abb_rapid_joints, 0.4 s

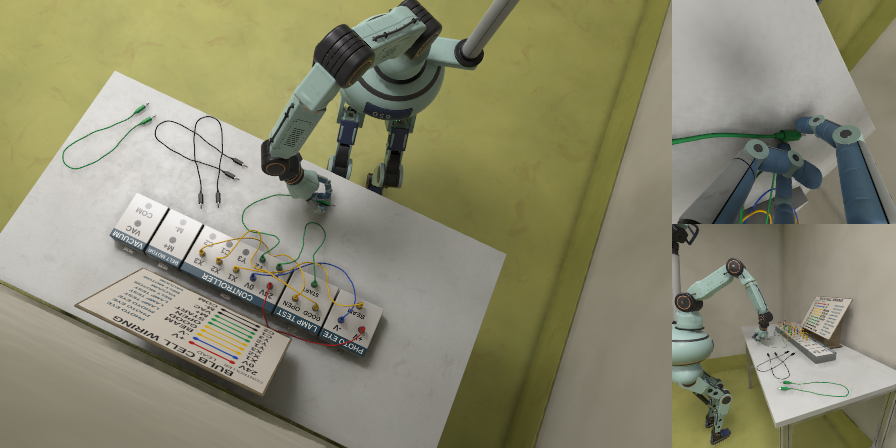R joints 39 45 105 46 53 -155, 372 -177 10, 10 55 -83, 19 81 56, 33, tips 0 28 102, 20 12 146, -19 11 146. Torso joints 269. Base. Camera 933 -253 1531, -31 8 -95, -9 99 11
MoveAbsJ [39.4,44.8,105.2,45.5,52.6,-155.0], vmax, fine, tool0;
g_MoveTo 33.2;
Set_thumb [0.0,28.0,102.2];
Set_index [20.3,11.8,146.2];
Set_middle [-19.5,10.9,146.4];
Set_torso [269.2];
Set_base [0.0,0.0,0.0];

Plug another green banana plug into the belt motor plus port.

MoveAbsJ [39.1,45.4,103.8,43.6,53.6,-155.2], vmax, fine, tool0;
g_MoveTo 30.8;
Set_index [17.3,9.8,146.7];
Set_middle [-16.3,9.0,146.9];
